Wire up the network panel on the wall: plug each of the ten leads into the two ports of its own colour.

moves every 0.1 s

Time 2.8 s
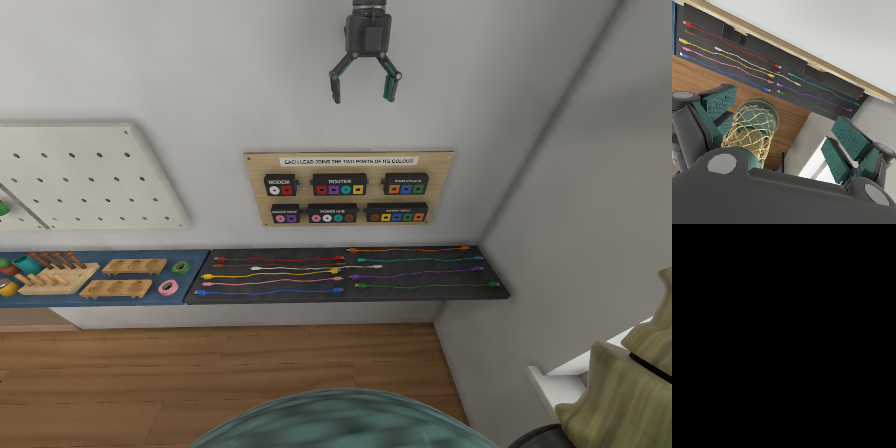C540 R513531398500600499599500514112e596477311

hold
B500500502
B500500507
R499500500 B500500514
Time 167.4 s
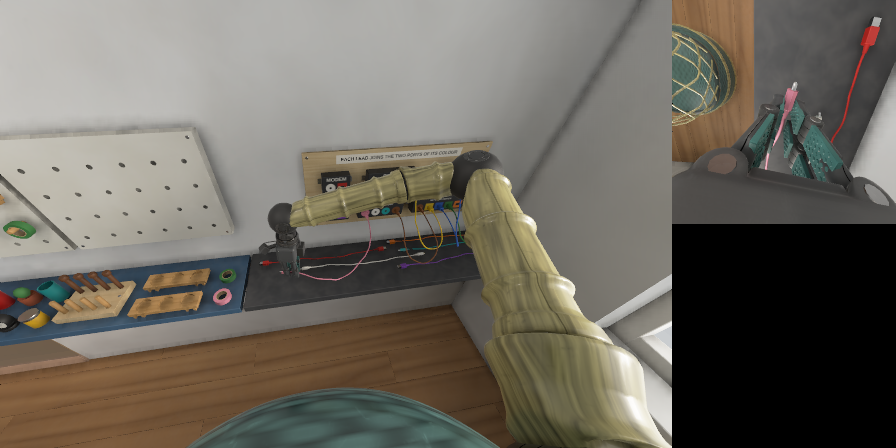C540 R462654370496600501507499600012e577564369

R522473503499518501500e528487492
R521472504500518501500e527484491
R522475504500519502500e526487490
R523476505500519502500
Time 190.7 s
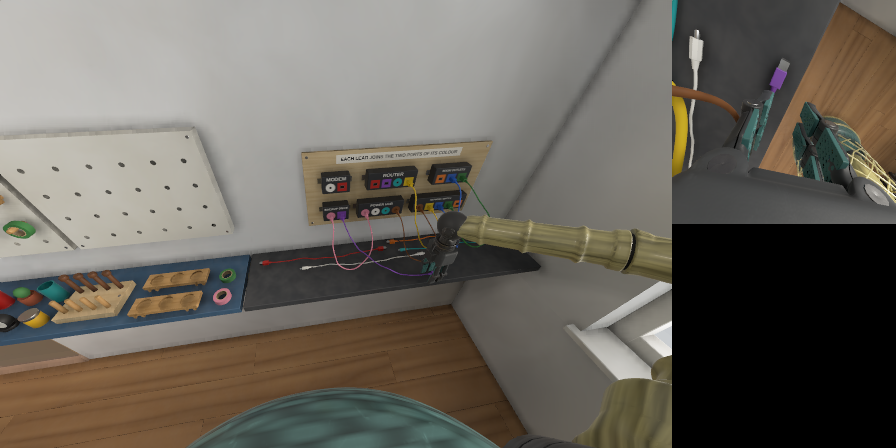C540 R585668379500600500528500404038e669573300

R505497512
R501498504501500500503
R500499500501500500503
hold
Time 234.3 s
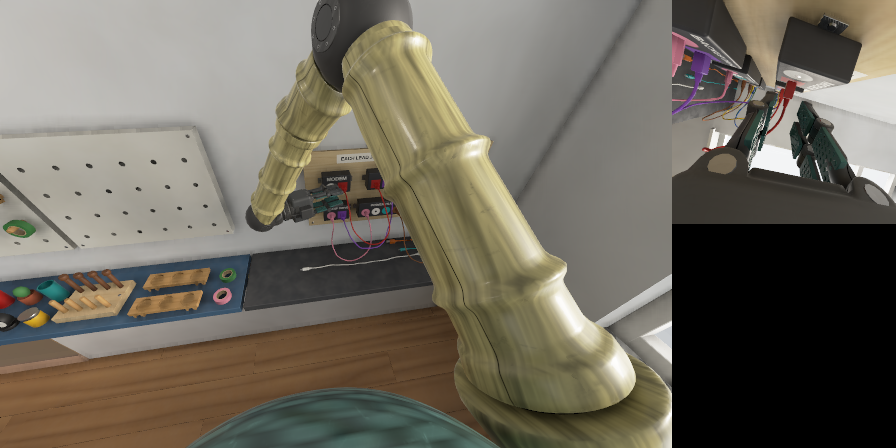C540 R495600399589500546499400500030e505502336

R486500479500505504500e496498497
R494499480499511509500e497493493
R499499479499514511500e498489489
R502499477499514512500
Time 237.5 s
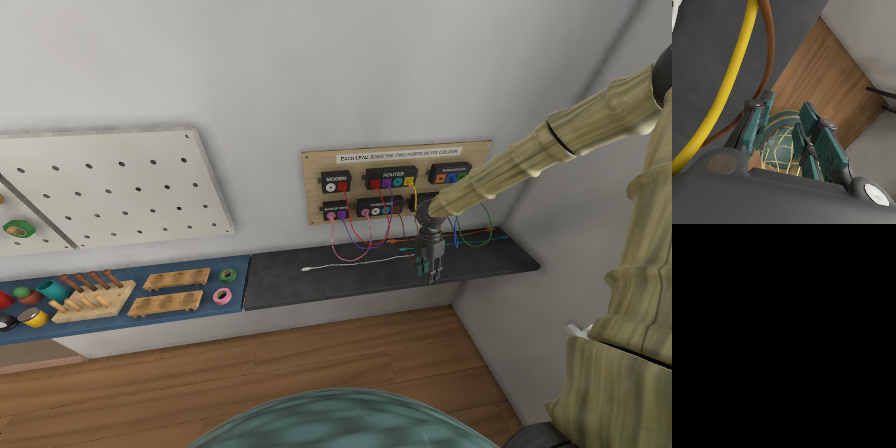C540 R578662374513597480544476413036e613506332

R511511541514512506500e515510498
R509509544514511506504e512511499
R507507548514511506500e509512502
R505506549514511506500e505512505
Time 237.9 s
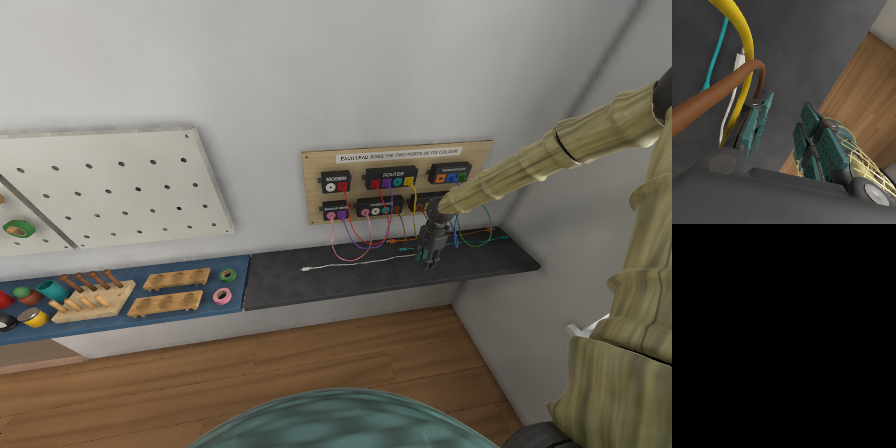C540 R583666393502600497529497404040e619512332

R503504541511509504500e502509506
R501502529508506503500
R499500515505503502500
hold
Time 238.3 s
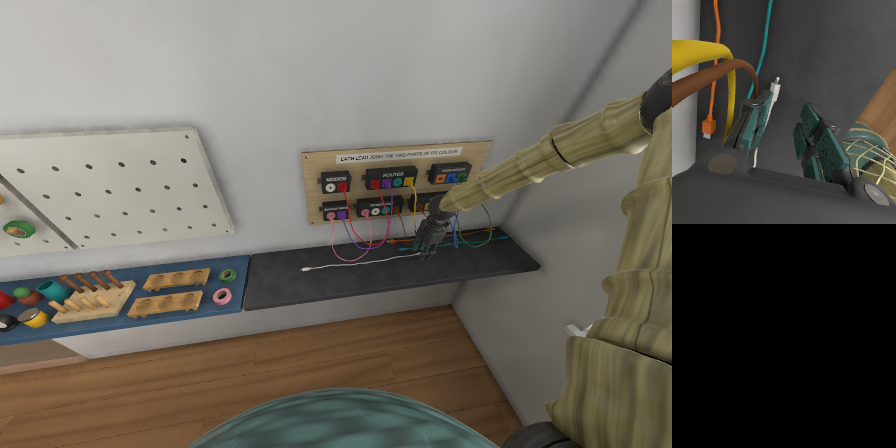C540 R583668404498600507521507402040e620516334

hold
hold
hold
Re505504498
Re516511495
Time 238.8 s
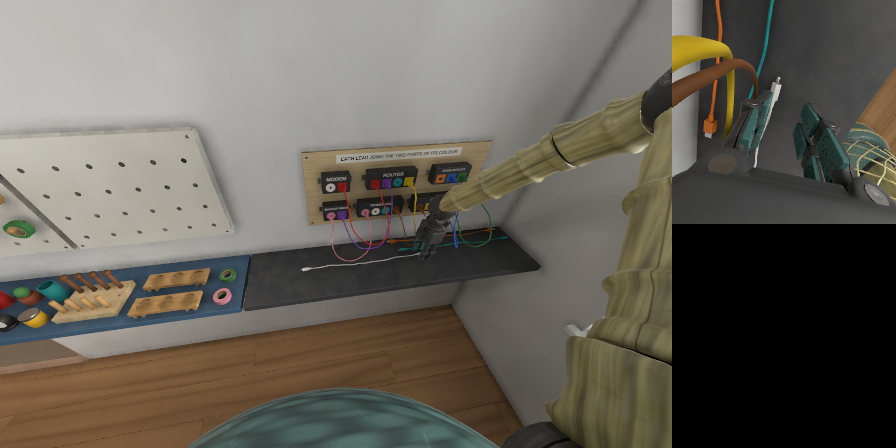C540 R583667404498600508521508403040e621516333

R499500500e524517492
Re527521491
Re528523490
Re527524490
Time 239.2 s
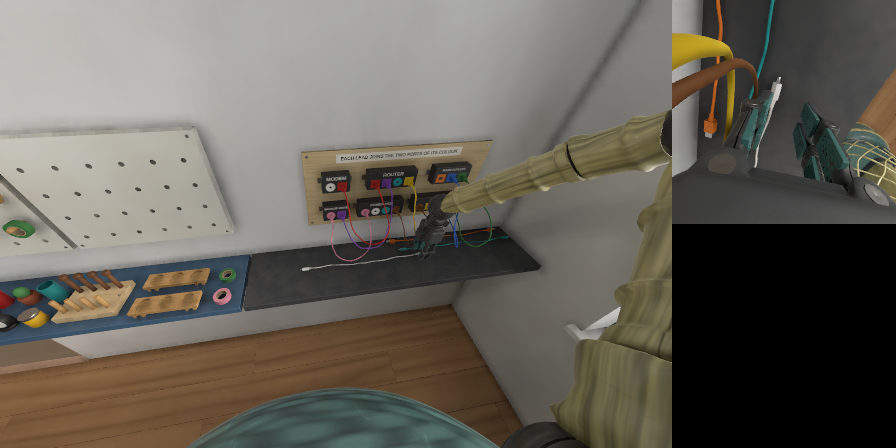C540 R583667404498600507521508403040e632524329

Re526525490
Re525526490
Re523527490
Re522528490
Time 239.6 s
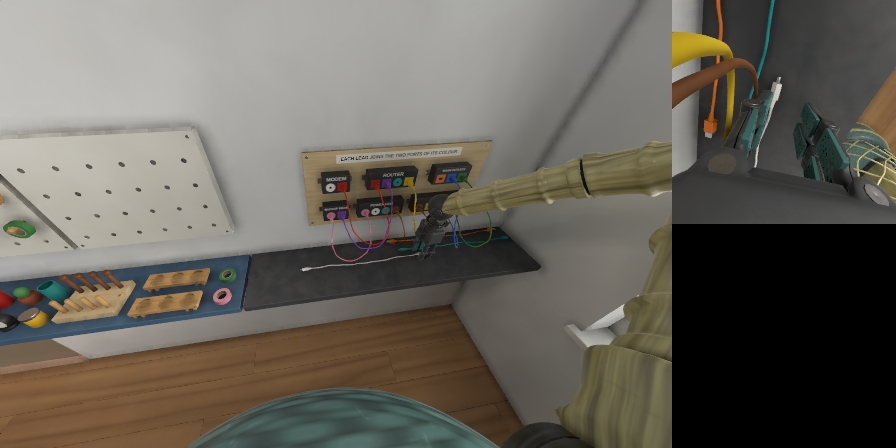C540 R583668404498600507521508403040e642535325

Re520529491
Re518527491
Re517527491
R499499500e515527492
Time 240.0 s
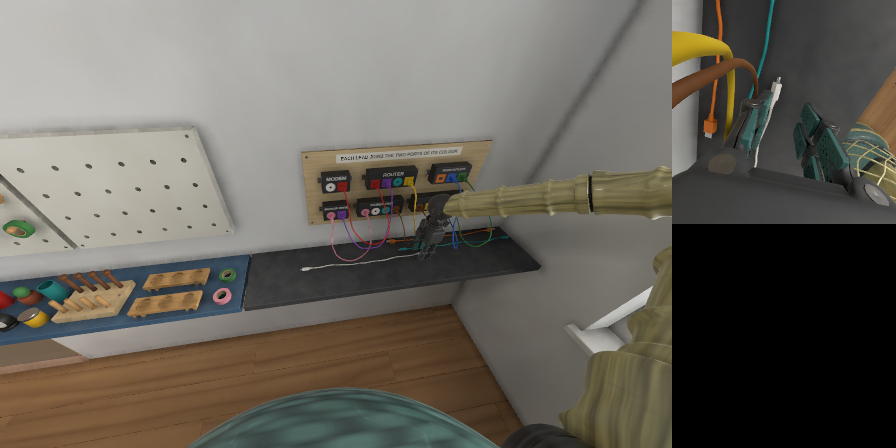C540 R583667404498600507521508403040e651547321

Re513525492
Re512525492
Re511526493
Re510524493
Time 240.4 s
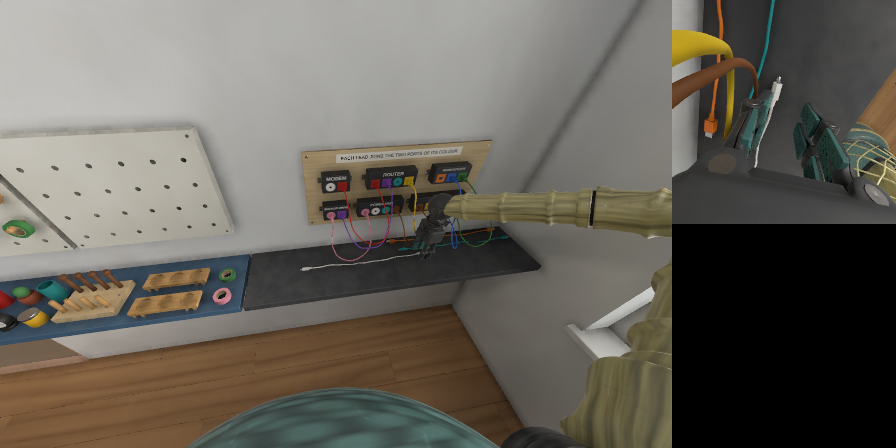C540 R583667404498600507521508403040e656558318

Re508523494
Re508522493
Re506522495
Re505522496
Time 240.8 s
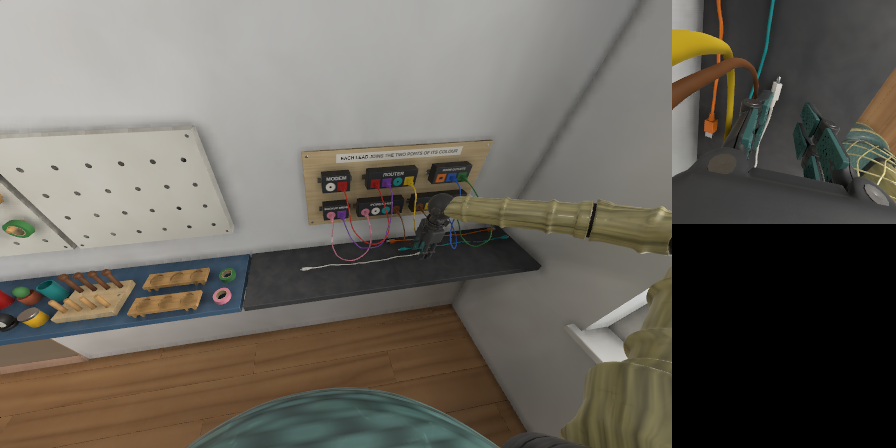C540 R583667404498600507521508403040e659567316

Re505520495
Re503518497
hold
hold
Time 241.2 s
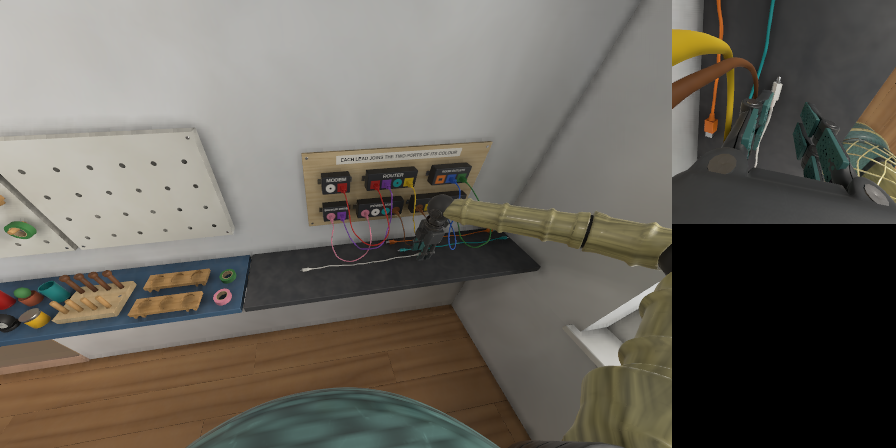C540 R583668404498600507521507403040e661576314

hold
hold
hold
R498503504500500500491
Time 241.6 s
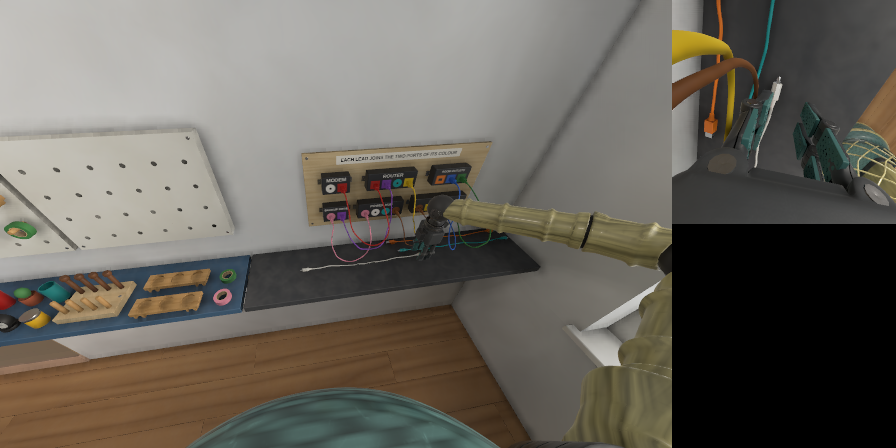C540 R583668404498600507521508403040e661576314

R495507508500500500483
R494511510
R495513510
R497513506
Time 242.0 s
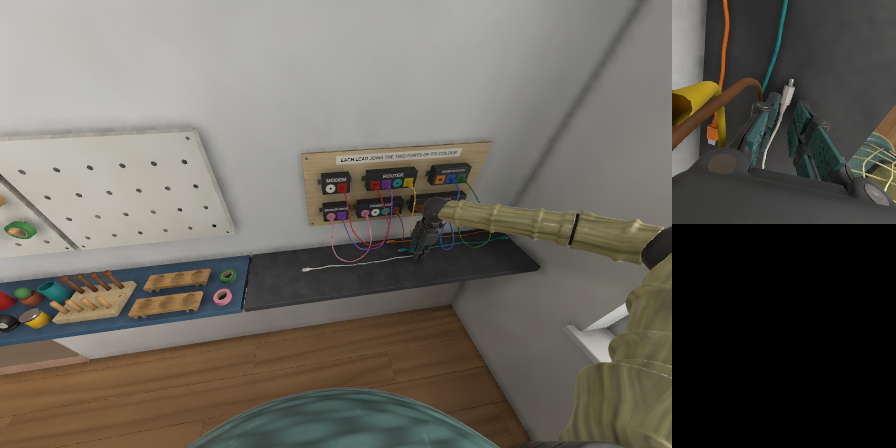C540 R581674408498600508521508403023e658576318

R498512503499500499500
R499507501
hold
hold
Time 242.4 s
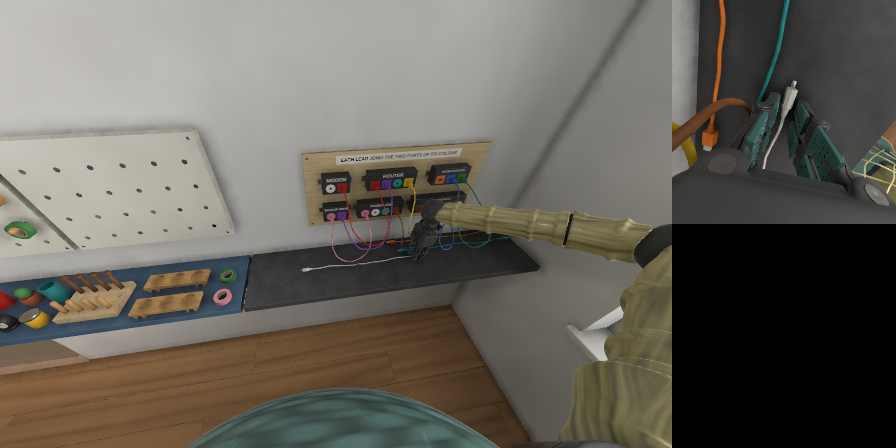C540 R581676409499600507521507403022e657577320

R499501500500500500478
hold
hold
R500500500
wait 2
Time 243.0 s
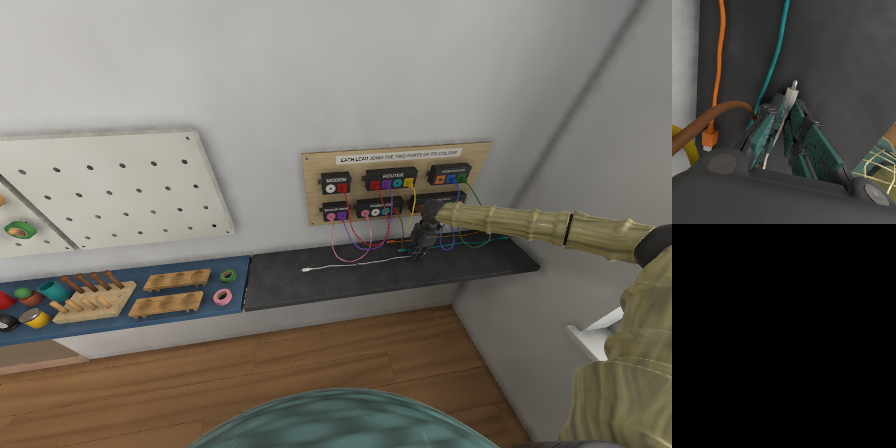C540 R581676409499600507521507403012e657577320

R500491496
R501481492
R500476485501500500500e513496482
R500477475503499500500
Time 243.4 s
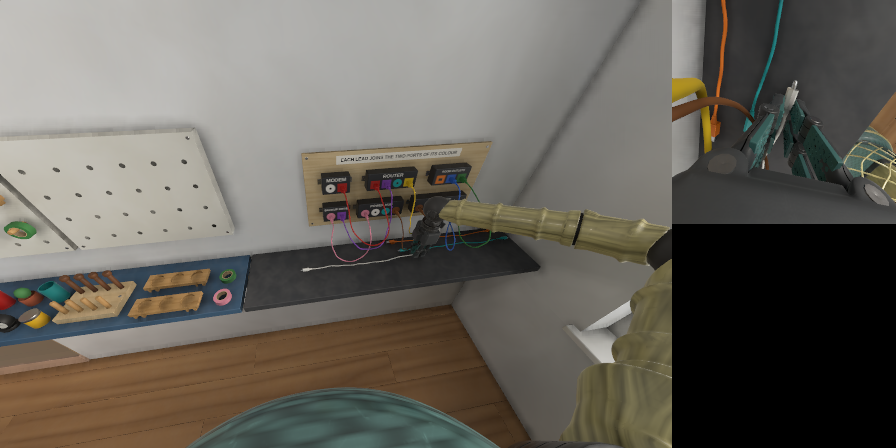C540 R581670405498600508521508403012e660576316

R499484463507498500500
R498490453510497500500
R496494448511497500500
R492492450511496501500
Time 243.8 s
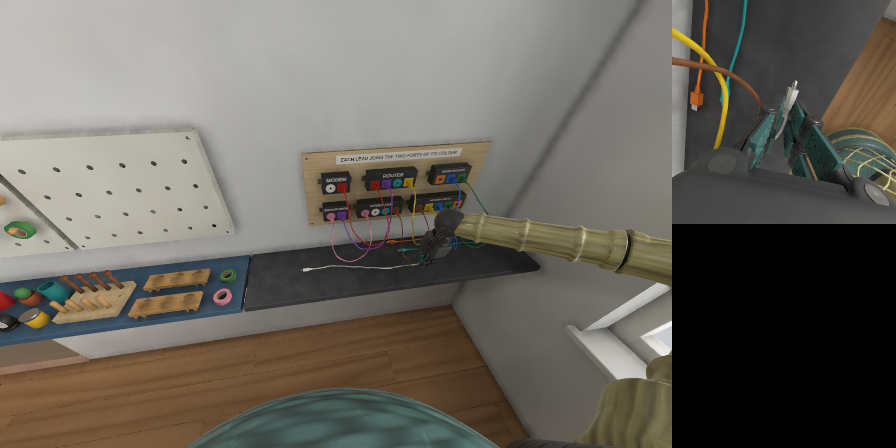C540 R581665386498598522525522406012e670576299

R488486458511494501500
R485482468510492501500
R485483479508488502500
R487486488505484503500
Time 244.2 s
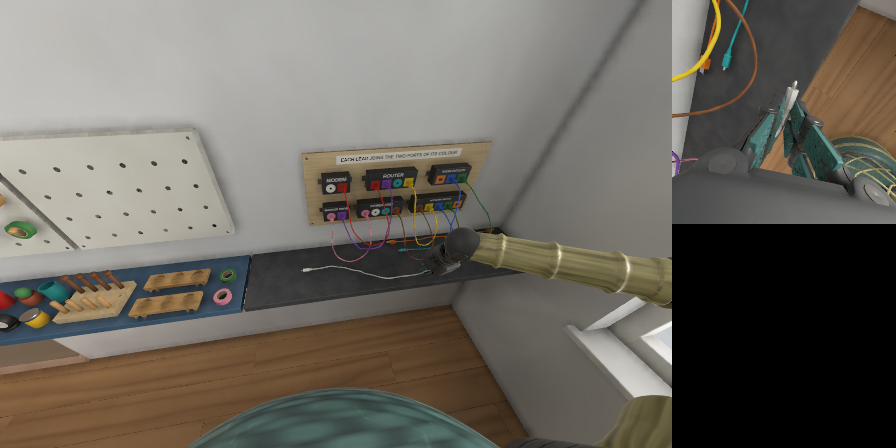C540 R575658372492593536535536414012e676578284

R488486493504482503500
R487485495504482503500
R485484496504482503500
R484482497504482503500
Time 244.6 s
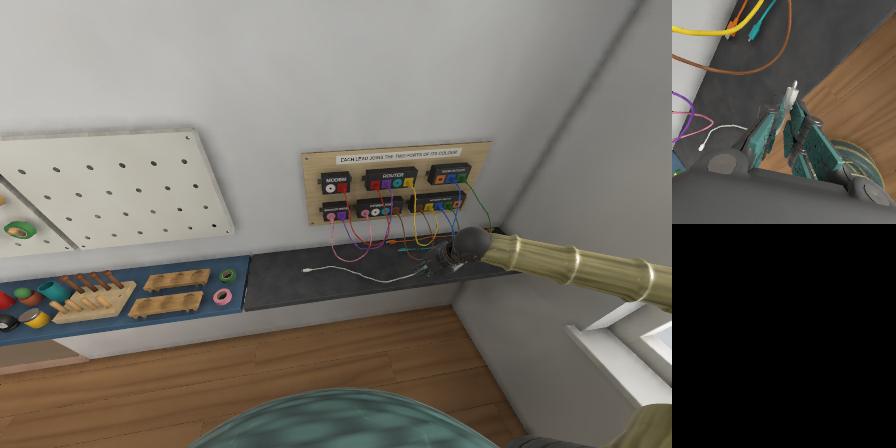C540 R570652369478590537555543428012e678578278

R483481499504482503500
R482481500504482503500
R482481501504482503500
R483482501504482503500
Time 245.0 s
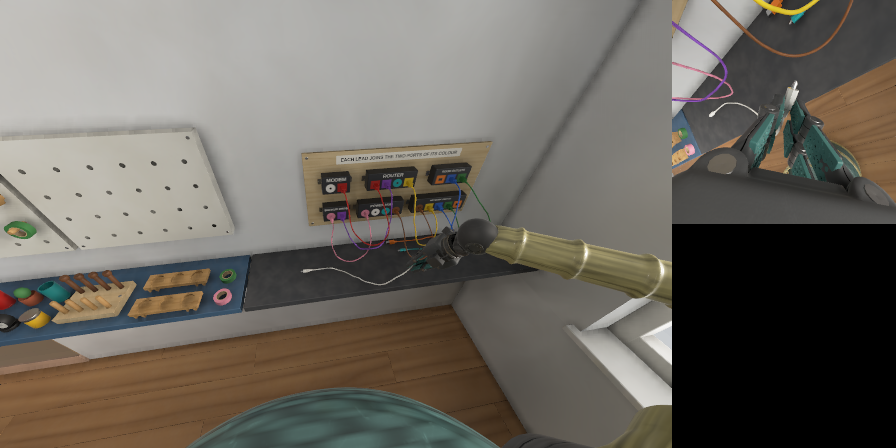C540 R562643369464587535570549448012e678577278

R485483502504482502500
R485484504504482503500
R486486505504482503500
R486486506505483503500
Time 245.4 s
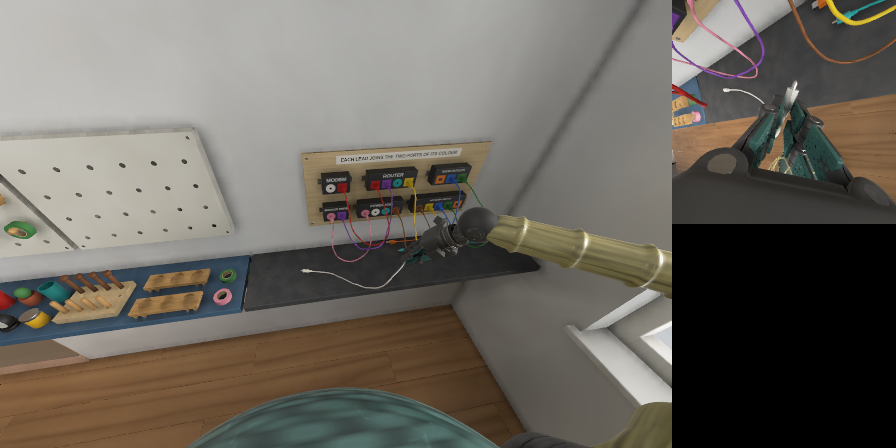C540 R556637370452583528579555472012e677576280

R483484510505484505500
R481483517505485507500e495499518
R480486528505486510500
R481490537505488513500
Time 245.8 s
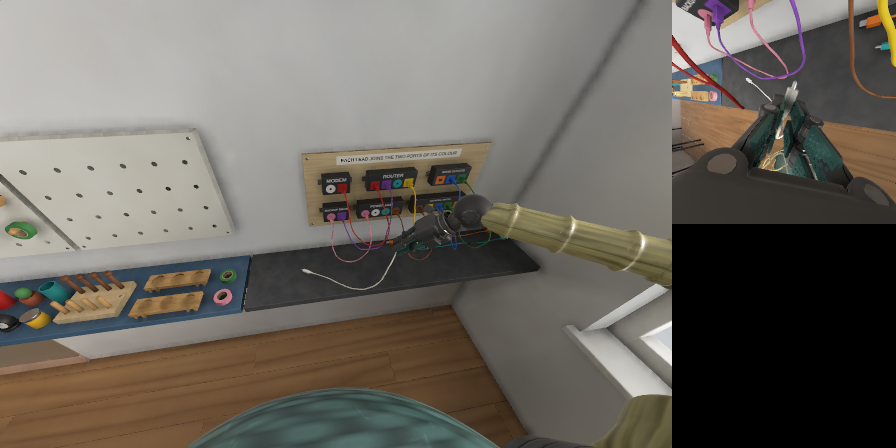C540 R548631378439576522577564494012e674575288

R483494543506489514500
R487498543506491512500
R489500538504494508500
R491501532502497504500
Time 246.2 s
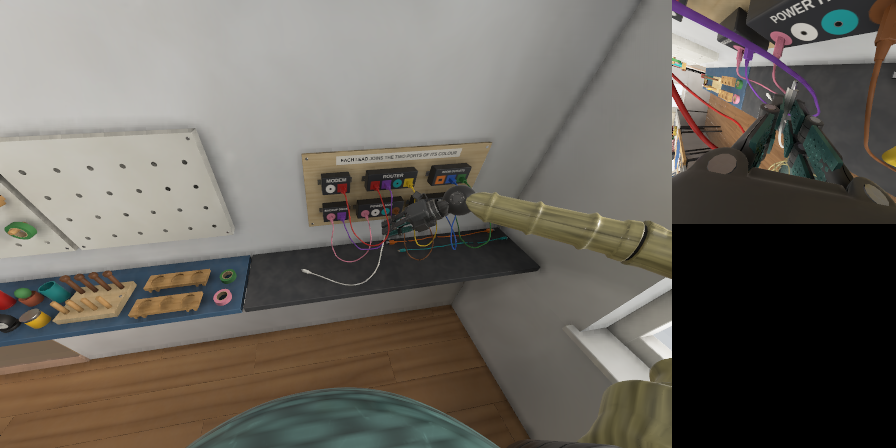C540 R542629395424563516564576509012e668575301

R492502526
R494501521
R497501512500501500500
hold
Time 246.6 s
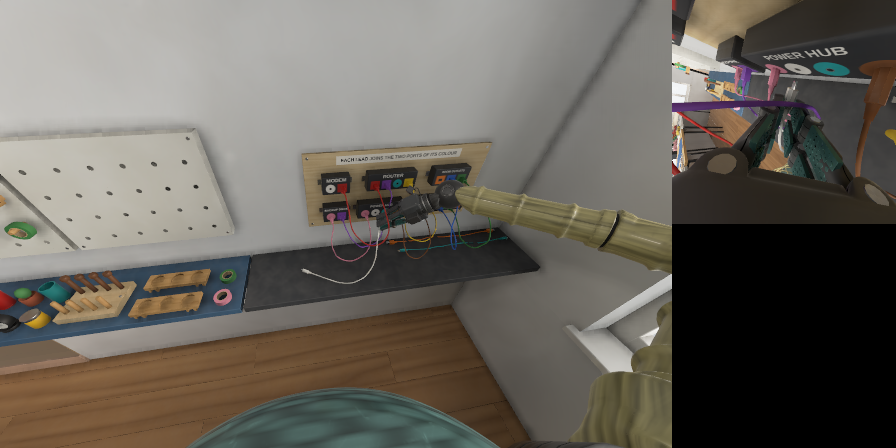C540 R539630404423561516563577510012e665575308

R499499500
hold
hold
R500500499
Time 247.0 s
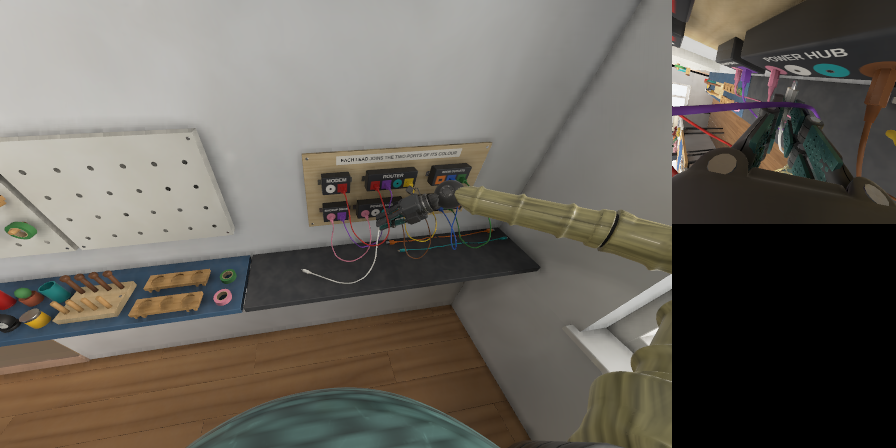C540 R539630405423561517563577509012e664575308

hold
hold
R500499500
hold
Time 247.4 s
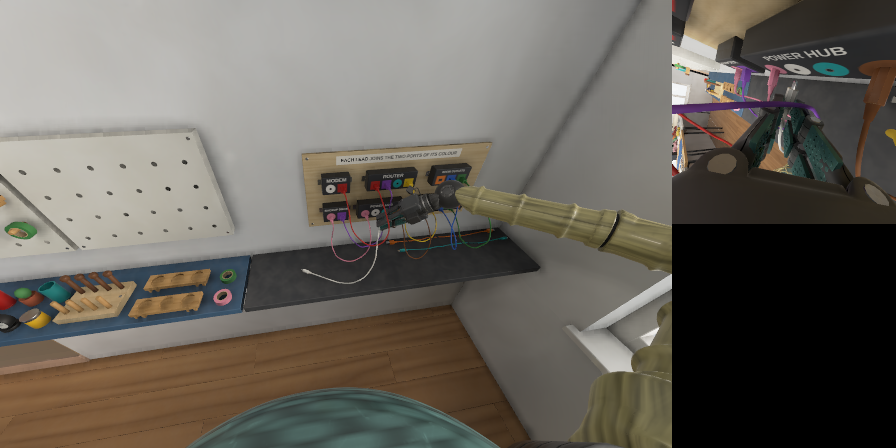C540 R539630404423561517563577509012e665575308

R499500501
R495503505499499499500e497503506
R492505508
R492504509499499499500
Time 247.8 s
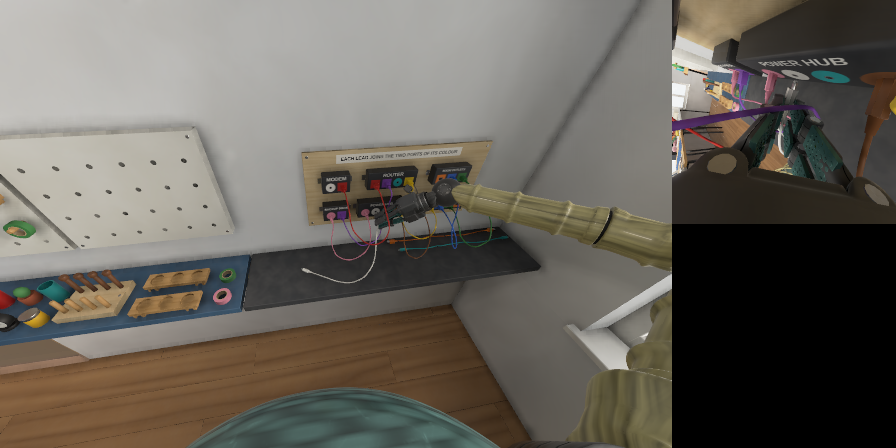C540 R537630407423562516564577509012e663575310

R493502508
R496501505
R499500503
R502498504
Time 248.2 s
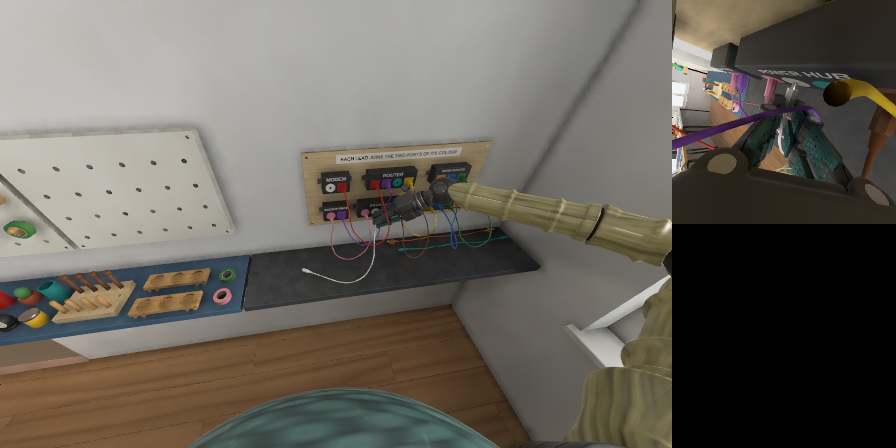C540 R536630409423562515564576510012e661575313

R504496505
R506494505
R507494505
R505496505
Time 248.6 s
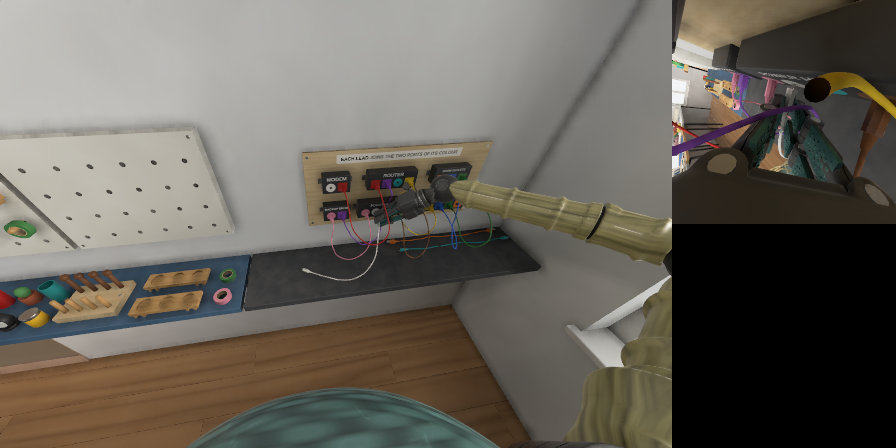C540 R538630409423563513564576509012e661574313

R502498505
R501499504
hold
hold
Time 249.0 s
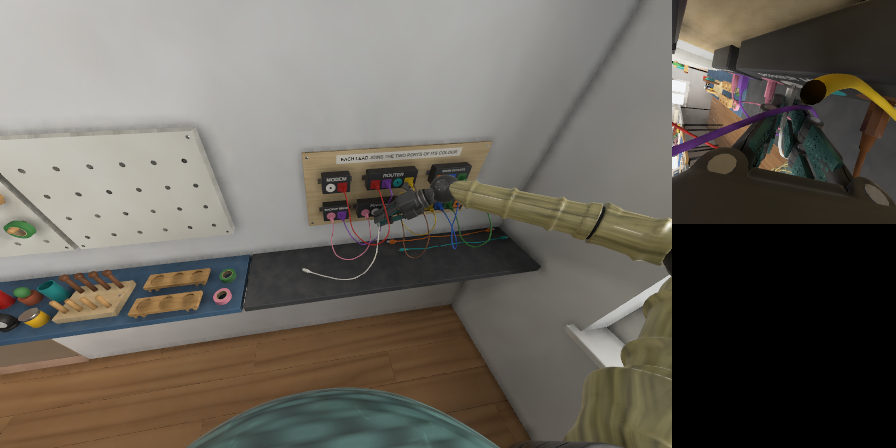C540 R538630409423562514564576510012e661574313

hold
R502498506
R502497509
R502497511
R502497512
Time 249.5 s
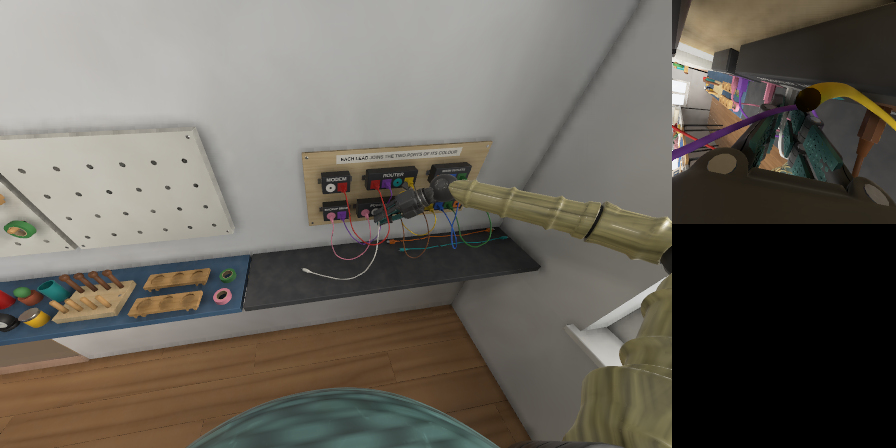C540 R537629410423562514564577510012e661574314

R500498510
R498500509
hold
hold
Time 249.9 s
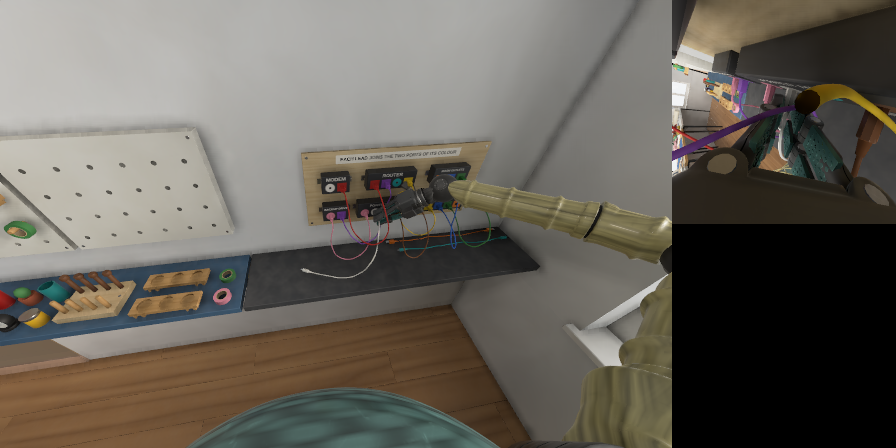C540 R537629411423562515564577510012e661574315

hold
R499500503
R500499499
R500499498
